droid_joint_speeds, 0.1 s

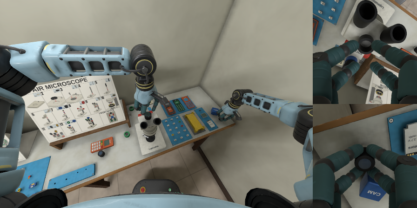R joints 80 53 -114 57 -77 60 86, 523 -460 843, 0 0 -100, -9 100 0, 3, tips 19 -9 131, 19 10 131, -19 10 131, -19 -10 131. L joints 111 25 -100 107 -73 84 -141, 406 36 1097, 2 0 -100, -76 65 -1, 17, tips 19 17 131, 19 -16 131, -19 -16 131, -19 16 131. Torso joints 765. Base. Head 0 50. Camera 131 -2 1460, 64 0 -77, 0 -100 0

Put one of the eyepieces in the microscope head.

[0.01, 0.00, 0.00, 0.01, -0.01, 0.00, 0.01, 1.00, 0.000, 0.000, 0.000, 0.000, -0.014, -0.008, 0.000, -0.014, -0.007, 0.000, 0.014, -0.007, 0.02, 0.16, -0.02, 0.09, 0.01, 0.03, 0.02, 0.85, 0.000, 0.000, 0.000, 0.000, 0.000, 0.000, 0.000, 0.000, 0.000, 0.000, 0.000, 0.000, 0.000, 0.000, 0.000, 0.00, 0.00, 0.00]
